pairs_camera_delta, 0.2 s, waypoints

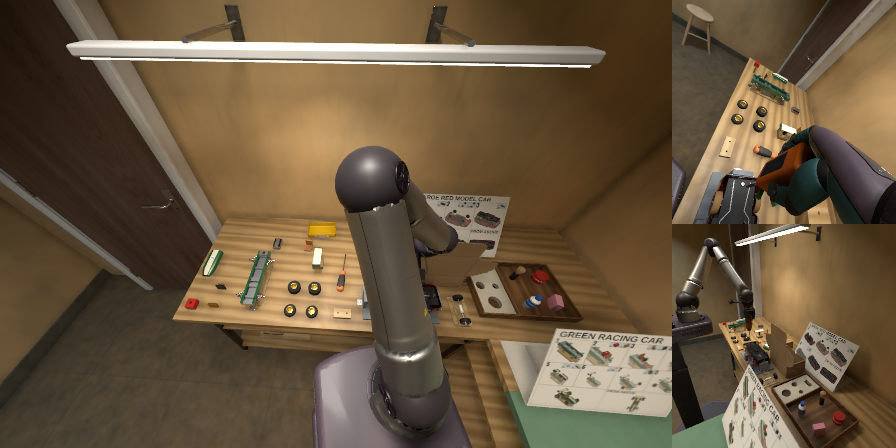R 155 149 743, -1 67 75, -92 -31 26, 36, tips 17 21 124, 21 72 125, 4 71 125, -13 69 121, -28 67 109. Base. Camera 925, 0 -68 -73

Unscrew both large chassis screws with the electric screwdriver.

position x=-11 y=+1 z=+3 rotation rx=+0.1 ry=-0.5 rz=-0.1 grip=-15 thumb thumb_x=+1 thumb_y=+34 thumb_z=-12 index index_x=-1 index_y=-19 index_z=-5 middle middle_x=+0 middle_y=-11 middle_z=-4 ring ring_x=+1 ring_y=-4 ring_z=-1 little little_x=+0 little_y=+0 little_z=+0 | base forward=+0 left=+0 turn_left=+0.0
